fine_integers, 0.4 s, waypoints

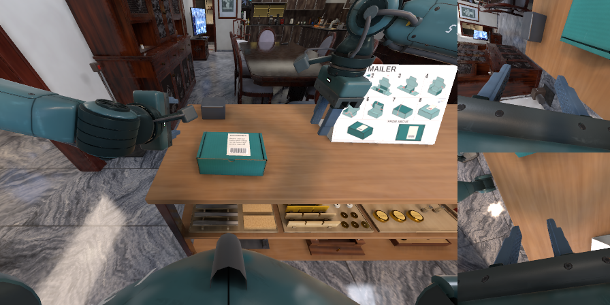R 445 -229 1021, 3 -1 -100, 100 -4 3, 40. L 472 143 1026, 91 -7 -42, -41 3 -91, 69. Base. Head 0 42. Camera 113 0 1225, 74 0 -67, 0 -100 0
44483,-22941,102051,22544,21550,217,4047,47206,14305,102594,-14679,15839,-10154,6948,0,0,0,-9,7332

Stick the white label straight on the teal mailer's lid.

done
